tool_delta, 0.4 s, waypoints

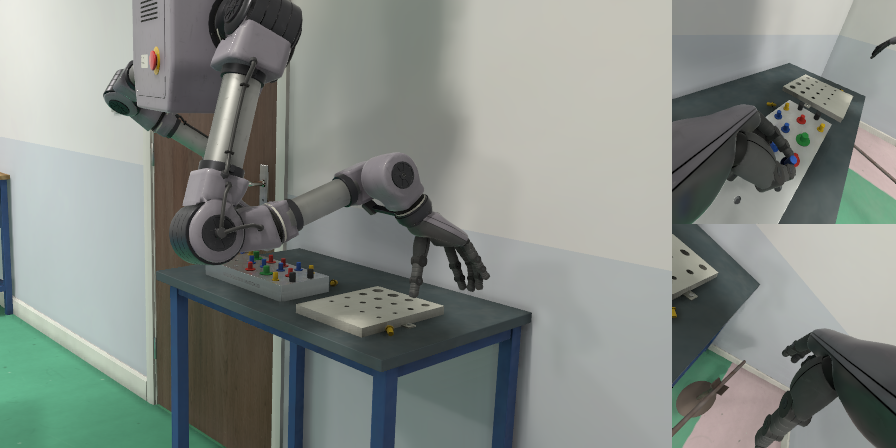R 193 342 1273, 9 98 -16, 85 1 53, 96, tips 15 -12 123, 26 105 124, 5 106 125, -16 106 122, -40 102 103. L -224 404 1878, -7 72 -69, -98 -16 -7, 1, tips 14 -34 124, 21 -56 126, 5 -44 65, -12 -42 58, -28 -39 52. Base. Camera 500, 1 18 98, 100 -3 0

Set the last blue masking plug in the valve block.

R500500500500500500500 L474512514507513490499t502494498i500505498m500500500r500500500l500500500 B500500500
